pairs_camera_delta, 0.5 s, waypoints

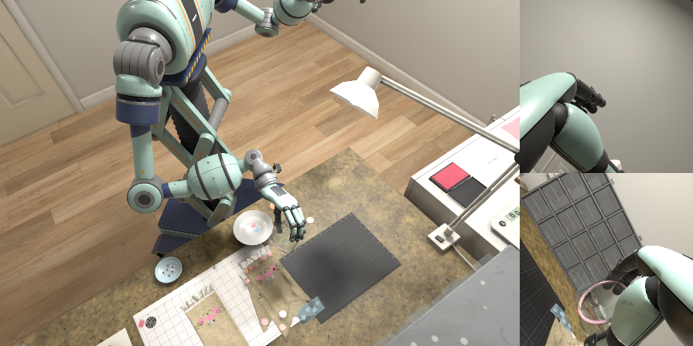R 80 163 997, 9 98 20, 63 10 -77, 63, tips 16 10 125, 21 87 125, 4 89 125, -12 86 122. L 199 -450 935, -15 77 -62, -87 19 45, 96, tips 15 12 123, 21 -106 124, 4 -106 125, -13 -107 122. Camera 1044, -9 -60 -79

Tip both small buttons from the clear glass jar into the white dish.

R: position x=+41 y=+19 z=-20 rotation rx=+11.3 ry=+16.8 rz=-4.9 grip=-15 thumb thumb_x=+1 thumb_y=+30 thumb_z=-5 index index_x=-1 index_y=-18 index_z=-1 middle middle_x=+0 middle_y=-9 middle_z=-1 ring ring_x=+1 ring_y=-5 ring_z=+0 | L: position x=+0 y=+0 z=+0 rotation rx=+0.0 ry=+0.1 rz=+0.0
